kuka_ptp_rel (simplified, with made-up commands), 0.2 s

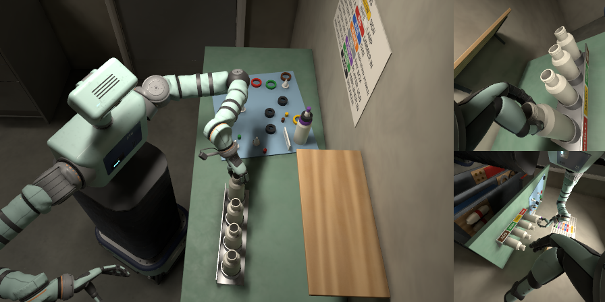R joints -30 78 54 122 146 -59 -94, 406 -378 247, 84 9 -53, -10 99 0, 81, tips 13 -10 103, 18 89 104, 3 90 105. L joints 81 64 -53 125 94 -103 101, 493 137 183, 0 0 -100, -99 15 0, 27, tips 13 -18 104, 19 -57 105, 6 -58 105. Torso joints 202. Base. Camera 792 -420 1306, -29 47 -83, 85 53 0

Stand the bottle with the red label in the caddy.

L: PTP_REL {A1 -0.65, A2 -0.34, A3 -0.22, A4 -0.11, A5 -1.02, A6 0.36, A7 -0.14}
L: GRIP(11.4)
